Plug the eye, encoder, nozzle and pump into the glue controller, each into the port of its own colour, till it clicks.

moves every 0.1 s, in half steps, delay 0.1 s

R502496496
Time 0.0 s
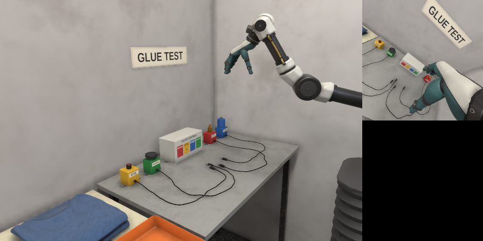C514 R565517549500600500421500562096t515488623i521606624m504606625r487607622l472604602e626532513

R502492496
R502478496e504482499
R503462495501500502500e507464496
R505446493e509448495
R503442495e512438495
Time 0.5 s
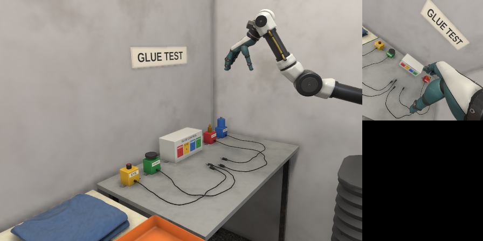C514 R565510549499600500421499562096t515488623i521606624m504606625r487607622l472604602e627525513

R500438497e514430499
R499450498e512442498
R499464498e506456498
R499462498e506456498
R499456498e506452498
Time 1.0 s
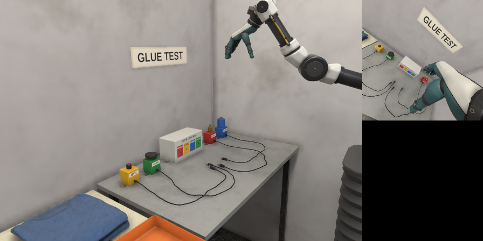C514 R565498549500600500421500562096t515488623i521606624m504606625r487607622l472604602e630510512

R500452497e507448496
R500456497e506452498
R500460497e504454499
R500464497e503462497
R500472497e499470498
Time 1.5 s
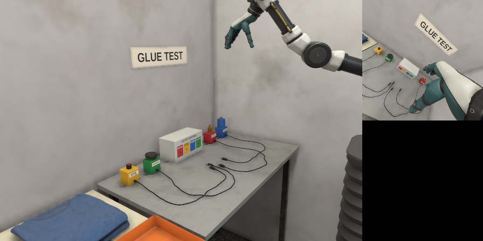C514 R565488549500600500421500562096t515488623i521606624m504606625r487607622l472604602e631498511

R499482498500500500500e499480498
Re497494500
hold
R502496496
hold
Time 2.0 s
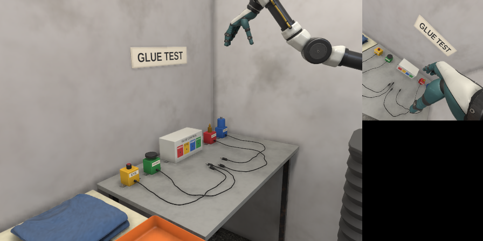C514 R564486549500600500421500562096t515488623i521606624m504606625r487607622l472604602e631497511

hold
hold
B504504505
B511510513
B518517523
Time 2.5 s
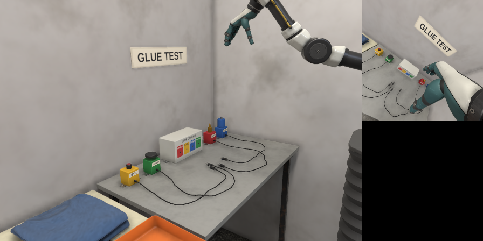C514 R564485548499600500421499561096t515488623i521606624m504606625r487607622l472604602e630497511

R487502493500500497500 B524523531
R486502495 B530529539
B536534545
B539538549
B541541553
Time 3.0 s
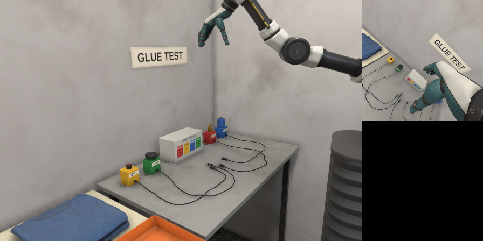C514 R526486525500600500413500548096t515488623i521606624m504606625r487607622l472604602e597496498

B542543555
B543542555
B542542554
B539539552
B538536548
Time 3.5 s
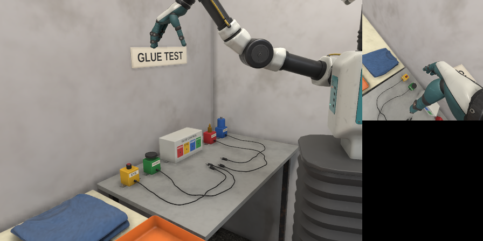C514 R482487488501600500405501530096t515488623i521606624m504606625r487607622l472604602e559497475

B533531542
B527527535
B521520527
B514514519
B508507510
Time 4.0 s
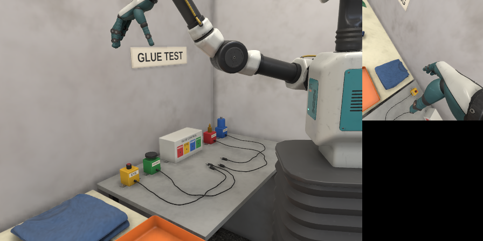C514 R462486460501600500402500519096t515488623i521606624m504606625r487607622l472604602e539497457

R510498508
hold
hold
hold
hold
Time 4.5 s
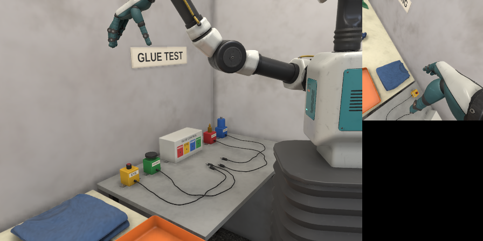C514 R462485461500600500402500518096t515488623i521606624m504606625r487607622l472604602e538497457

hold
hold
hold
hold
hold
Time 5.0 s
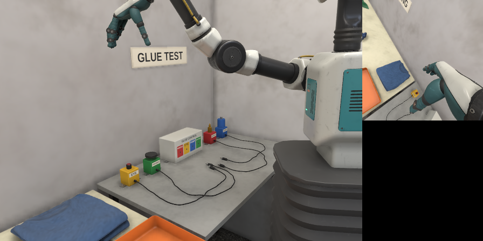C514 R461485460500600500402500518096t515488623i521606624m504606625r487607622l472604602e538497457

E497501
E480505
E449512
E415521
E388528
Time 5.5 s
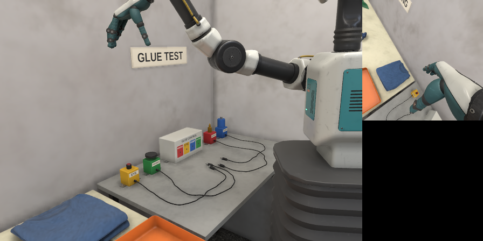C514 R461486460500600500402500518096t515488623i521606624m504606625r487607622l472604602e538497457

E377531
E383529
E408523
E443514
hold
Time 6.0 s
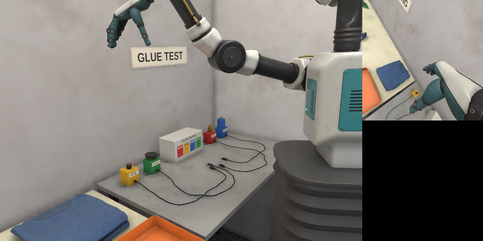C514 R461485460500600500402500518096t515488623i521606624m504606625r487607622l472604602e538497457

hold
hold
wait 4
Ri499500500m500491500r500498500
Ri497500500m500470494r500475500l501490505
Ri495500500m501447474r501445484l504460505
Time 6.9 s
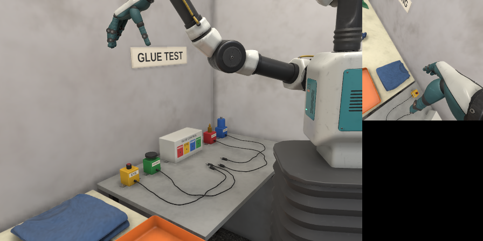C514 R461485460500600500402500518096t515488623i521606624m504601625r487605622l472604602e538497457

Ri495500500m502449453r502440459l507438484
Rm502469457r502461446l506447457
Rr502486464l503475456
Rm501499492r501498487l500497472
Rr500500498l500501493
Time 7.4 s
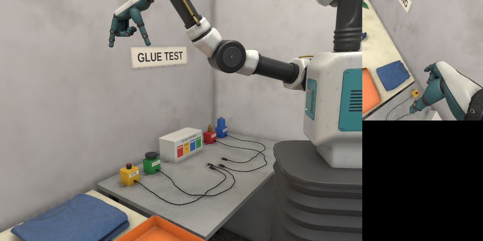C514 R461485460500600500402500518072t515488623i515605624m506544576r490540570l479538566e538497457

Rm500500499r500501496l500501496
hold
Rr500500498
Rr500500499
hold
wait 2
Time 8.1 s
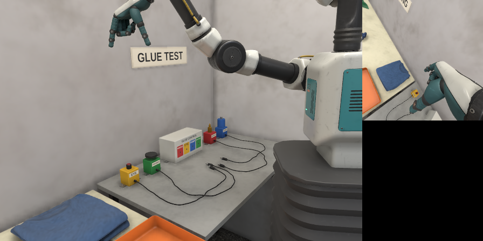C514 R461485460500600500402500518072t515488623i515605624m506544574r490540566l478539560e538497457

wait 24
R497514515499506502500t500506502i500488502
R490530535497514505500t500512501i500483498
R483552559493522507500i500484496
R481564572491528509500t500511499i500487487
R485574580494532508500t500509495i501488485
R492576580494534508500t500511489i501489488
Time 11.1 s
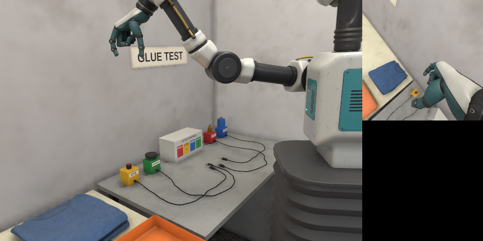C514 R457497473495600495406497535046t515502624i515582616m506544574r490540566l478539560e534511462

R503580578494536508500t500512484i501490495
R512580577495538507500t501510487i501496499
R522582572494538505500t501511492i501495500
R529582567494538505500t500503500i501498499
R536580560494538505500t500507498i501490497m500500498r500500498l501500498
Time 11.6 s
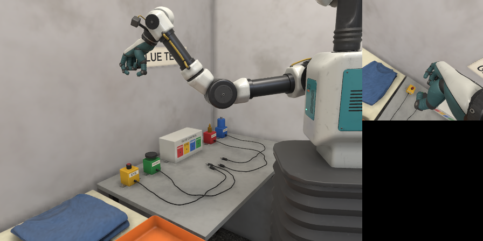C514 R458518493486599492423494563023t517520607i517571608m506544574r490540566l478539560e535534468

R541580556495538504500t501503499i500499500m500500499r500500499l501500500
R546580550495540504500m500500501r500500501
R548578546495540504500t500500499i499503501m500500501r500500501
R550576543495538504500t500501500i500502500
R553576540497538505500i500501500
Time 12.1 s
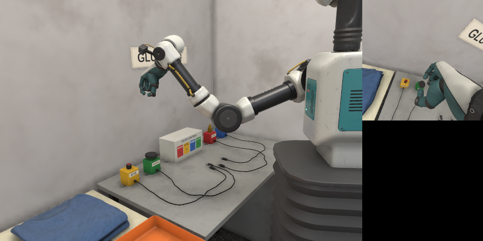C514 R467537506480598492446495584018t517523606i517569608m506544574r490540566l479539560e540550470

R555578537497540505500
R557580538499540504500
R558578536499538504500
R561580536499538504500
R561580536499540504500
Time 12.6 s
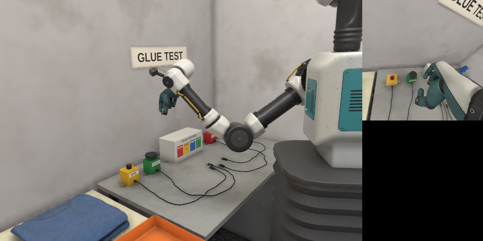C514 R482559518473596498481496598017t517525606i517569608m506544574r490540566l479539560e554572472

R563582535499540504500
R563580535501540506500
R565580534501540506500
R567580533501540506500
R568582531499538504500
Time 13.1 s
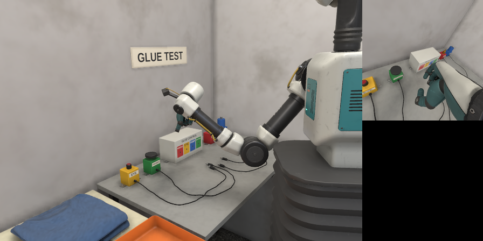C514 R497580528469595509517496599017t517525606i517569608m506544574r490540566l479539560e570586475

R568580531501538506500
R568580531501540506500
R568580531501540506500
R568582531500540507500
R570582530501538508500
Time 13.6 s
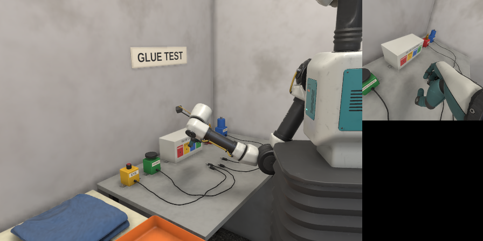C514 R515602538469593520549498587017t517525606i517569608m506544574r490540566l479539560e587595480

R571582528503538507500
R568574526504536505500
R558562522504532505500
R547546516504524505500
R535532510502516504500
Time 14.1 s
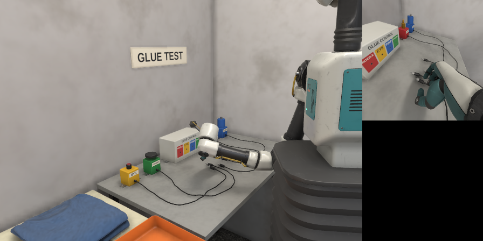C514 R531621545471591531574500568017t517525606i517569608m506544574r490540566l479539560e601598485

R519514504502508501500
R507504500
hold
hold
hold
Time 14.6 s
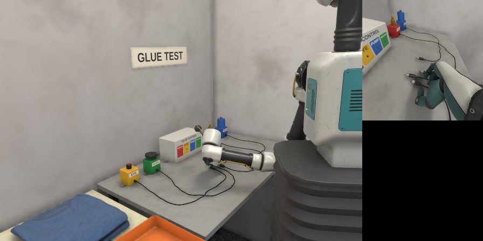C514 R534624547472590534577500564017t517525606i517569608m506544574r490540566l479539560e602598486

hold
R502496497
R503496495
R503496495
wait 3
R503512507t500502500i500498500
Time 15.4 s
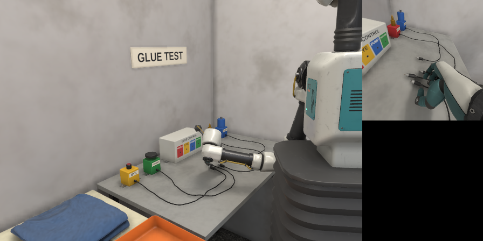C514 R534624546472590533577500564017t517525606i517569608m506544574r490540566l479539560e602599486

R503526517t500508497i501492497m500500498r500500498l500500498
R504542525t500503499i500497499m500500499r500500499l500499500
R504548525t501510497i502492497m500500498r500500498l500500498
R504546515t500499501i500499501m500500501r500500501l500500501
R502532504t501505499i501493498m500500499r500501498l500500499
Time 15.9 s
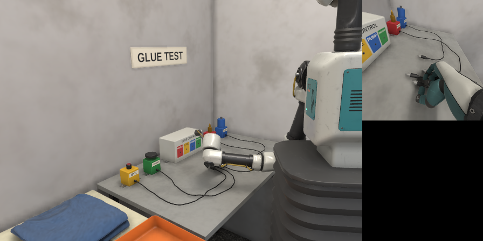C514 R535633551472590533577500564006t517532604i518562605m506544572r490540565l479539558e604598489

R501516496t500495502i499504502m500500502r500500501l500500501
Ri499504502r500500501
R502498497i499506503
Ri499504502
hold
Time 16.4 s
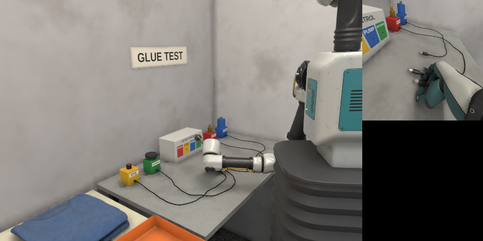C514 R534637551472590534577500564011t518529606i518565608m506544574r490540566l479539559e604598489

hold
hold
hold
R503500500i500500499
R503502500i500499499
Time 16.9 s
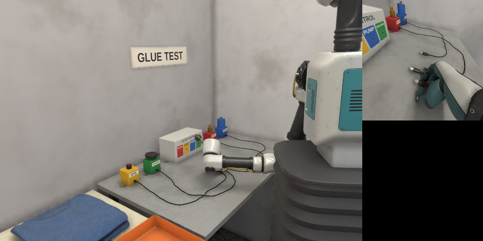C514 R535637552472590534577500564012t518528606i517567609m506544574r490540566l479539559e604598489

R503504500
R504504498
R502496497
Ri500499500
R501498498
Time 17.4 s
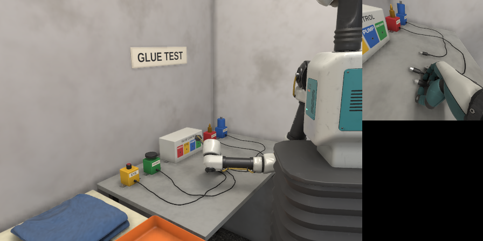C514 R535637552472590534577500564012t518528606i517566607m506544574r490540566l479539559e604598489

hold
hold
hold
Rt500505500i501495500
hold
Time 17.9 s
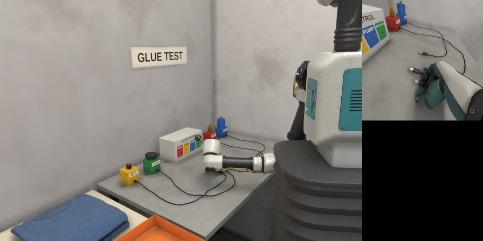C514 R535637552472590534577500564012t518528606i517566607m506544574r490540566l479539559e604598489

hold
Rt500502500i500495500
hold
Rt500502500i500495500
Rt500500499i500498499
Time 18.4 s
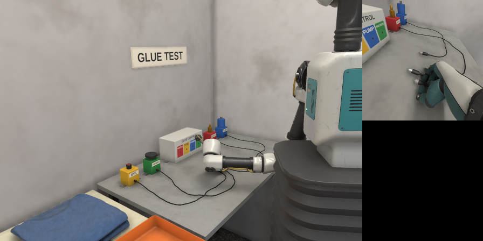C514 R535637552472590534577500564004t518533607i518559608m506544574r490540566l479539559e604598489

Rt500505497i501494497m500500497r500500498l500500498
Rt501509495i502491495r500500497l501500497
Rm500500497
R501496498i502491496m500500497r500500497l501501497
R499482502m500500497r500500497
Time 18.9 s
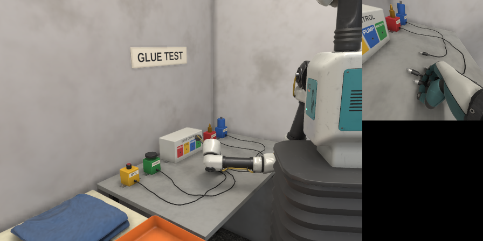C514 R535637552472590534577500564002t518534605i519558607m506544571r490540563l479539557e604598489

R493466507t501508497m500500497l500500498
R477448523499496502500t501509496i501491495m500500497r500500497l500500498
R462440537500492500500
R447454558500488500500m500500497r500501497l500501498
R441476573498488499500
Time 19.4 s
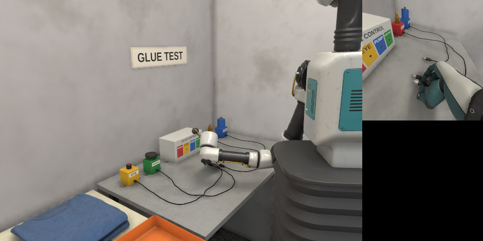C514 R529627558471590532575500567002t518534606i519557608m506544567r490540559l479540553e597595496

R449490586498488499500m500500497l500501498
R464494589500488500500m500501498r499501499
R472496581500488500500
R474496568500492500500
R475496546m500501499r500501499
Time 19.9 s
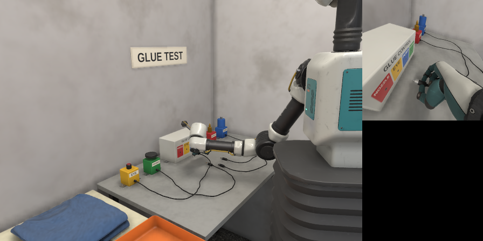C514 R517626579469591528567500574002t518534606i519557608m506545563r490542557l478541551e586587509

R481496526
R491496509
hold
hold
R499496502
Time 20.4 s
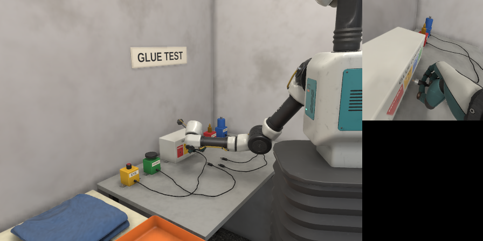C514 R513626584469591527567500575002t518534606i519557608m506545562r490542556l478541551e583585510

R493496507
R490496507
R494496505
R495496504
R493494503
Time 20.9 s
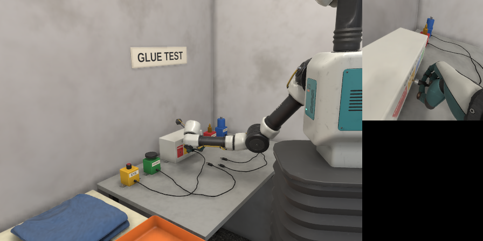C514 R511626586469591527567500575002t518534606i519557608m506545562r490542556l478541551e579583511

R494494501
hold
R500496500
hold
hold
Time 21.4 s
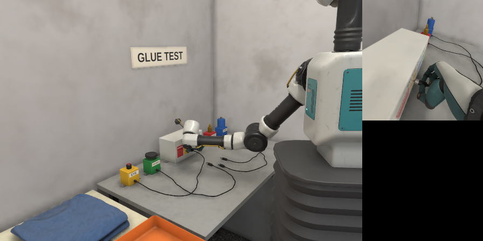C514 R510625587469591528567500574002t517534606i519558608m506545562r490542556l478541551e578582511

R497496500t502514493i502486492m500499501r500501500
R493496503t503519489i504482488
R490494503
R490494503i503481488
R489494505m500501499
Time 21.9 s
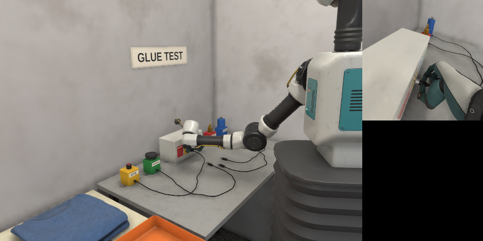C514 R509625587469591528567500574001t517535605i518558608m506544563r490543556l478541551e576581511

R492494504l500501500
R493494503
hold
hold
R497494500
R501494498
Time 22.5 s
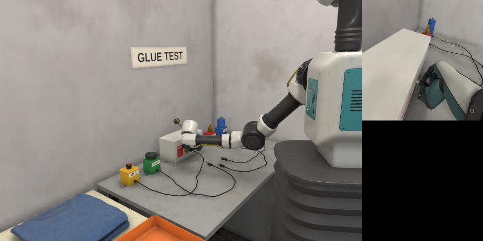C514 R509626588469591528567500574002t516535605i518558608m506545562r490543556l478542551e576580511

R505496496
R507496493
R507496493500498500500
hold
hold
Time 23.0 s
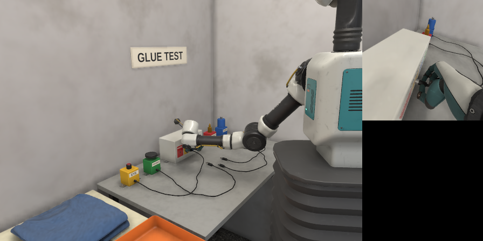C514 R509626588468591527566500575002t518535606i518557608m506545562r490543556l478542551e578581511

Rt502515492i503485491
Rt500505498i501495498
Rt500499500i500501500
Rt500496501i499503500
Rt500495501i499505499
Rt499490501i499511499m500499505r500498503l501498502
Rt499493500m500499506r500499503l500499503
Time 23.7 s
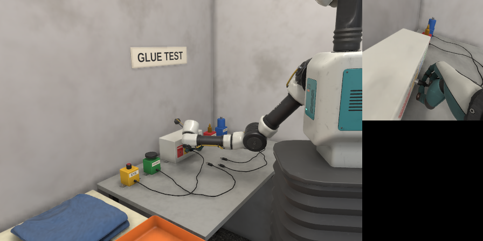C514 R509626587469591527566500575009t518530607i518562608m506545563r490543556l478542551e578582511

Rt499497499i499505500m500500506r500498507l500499504
R504492498m500500506l500499503
R506478492i500499500m500499505r500500504l501497504
R513464485m500499504r500500502l501498503
R532458466502502501500r500500502l501499503
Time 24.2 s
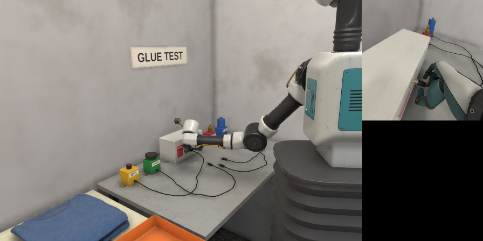C514 R510623586469591527566500575016t517525606i517569608m506544572r490541564l478539557e579582511

R551464445502504501500m500500501
R566478427502504501500m500500501
R572490419500506500500r500499501l500501501
R576502414500506500500
R572508416500506500500
